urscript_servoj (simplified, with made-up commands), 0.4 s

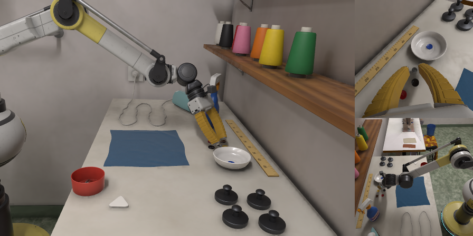R joints 46 67 122 -27 62 48, 543 -692 41, 3 -61 -79, -100 -4 0, 26. Torso joints 105. Camera -278 -1160 437, 74 59 -33, 64 -76 6
servoj([0.8103, 1.1607, 2.1378, -0.4752, 1.0894, 0.8361])
rq_move(194)
set_torso([0.105])

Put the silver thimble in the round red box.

servoj([0.8170, 1.2144, 2.1512, -0.4713, 1.0864, 0.8290])
rq_move(195)
